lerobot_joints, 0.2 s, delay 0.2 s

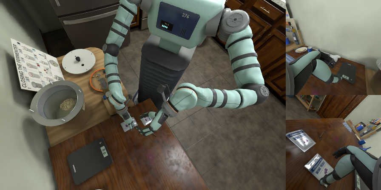R joints 43 17 -49 62 70 -52 -8, 517 -26 62, 0 0 -100, 56 83 0, 74, tips 13 -4 105, 18 83 105, 3 82 105. L joints 62 50 -55 105 57 -61 121, 562 60 362, 18 -69 -70, -97 -25 0, 32, tips 13 -17 105, 18 -61 105, 3 -62 105. Torso joints 355. Base. Camera 686 90 868, -42 -13 -90, -44 90 7
{"right_j1.pos": 43.4, "right_j2.pos": 17.5, "right_j3.pos": -48.8, "right_j4.pos": 61.6, "right_j5.pos": 69.7, "right_j6.pos": -52.4, "right_j7.pos": -7.5, "right_grip.pos": 92, "right_thumb_x.pos": 12.6, "right_thumb_y.pos": -3.9, "right_thumb_z.pos": 104.6, "right_index_x.pos": 17.8, "right_index_y.pos": 82.7, "right_index_z.pos": 105.3, "right_middle_x.pos": 3.2, "right_middle_y.pos": 82.2, "right_middle_z.pos": 105.3, "left_j1.pos": 61.6, "left_j2.pos": 49.6, "left_j3.pos": -54.9, "left_j4.pos": 105.0, "left_j5.pos": 57.4, "left_j6.pos": -61.2, "left_j7.pos": 120.7, "left_grip.pos": 39, "left_thumb_x.pos": 12.6, "left_thumb_y.pos": -17.1, "left_thumb_z.pos": 104.7, "left_index_x.pos": 17.9, "left_index_y.pos": -61.3, "left_index_z.pos": 105.3, "left_middle_x.pos": 3.0, "left_middle_y.pos": -61.6, "left_middle_z.pos": 104.9, "t1.pos": 354.6, "forward.pos": 0.0, "left.pos": 0.0, "turn_left.pos": 0.0}

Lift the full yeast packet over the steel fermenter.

{"right_j1.pos": 43.4, "right_j2.pos": 14.9, "right_j3.pos": -48.8, "right_j4.pos": 55.1, "right_j5.pos": 70.6, "right_j6.pos": -48.6, "right_j7.pos": -13.4, "right_grip.pos": 91, "right_thumb_x.pos": 12.7, "right_thumb_y.pos": -3.3, "right_thumb_z.pos": 104.4, "right_index_x.pos": 17.6, "right_index_y.pos": 82.1, "right_index_z.pos": 105.1, "right_middle_x.pos": 3.3, "right_middle_y.pos": 82.4, "right_middle_z.pos": 105.3, "left_j1.pos": 61.6, "left_j2.pos": 49.6, "left_j3.pos": -54.9, "left_j4.pos": 105.0, "left_j5.pos": 57.4, "left_j6.pos": -61.2, "left_j7.pos": 120.6, "left_grip.pos": 39, "left_thumb_x.pos": 12.7, "left_thumb_y.pos": -17.1, "left_thumb_z.pos": 104.7, "left_index_x.pos": 17.9, "left_index_y.pos": -60.7, "left_index_z.pos": 105.5, "left_middle_x.pos": 3.0, "left_middle_y.pos": -61.7, "left_middle_z.pos": 104.8, "t1.pos": 354.6, "forward.pos": -0.2, "left.pos": 0.0, "turn_left.pos": 0.0}
